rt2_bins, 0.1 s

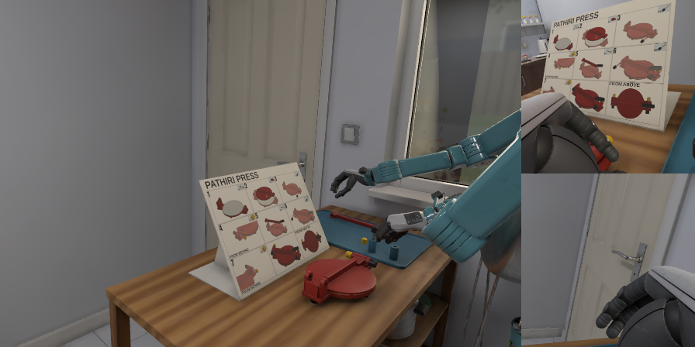R 631 -303 138, 58 20 -79, 68 -66 34, 25, tips 15 27 124, 21 67 125, 4 66 125. L 379 -84 86, 50 -28 -82, -68 -71 -18, 5, tips 15 -33 124, 16 -62 126, 6 -44 74. Base. Camera 125 905 466, 57 -80 -21, -81 -59 4

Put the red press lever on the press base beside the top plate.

0 126 121 125 130 132 115 190 128 128 128 128 128 128 128 128 128 128 128 128 128 128 128 242 128 128 128 128 128 128 128 128 128 128 128 128
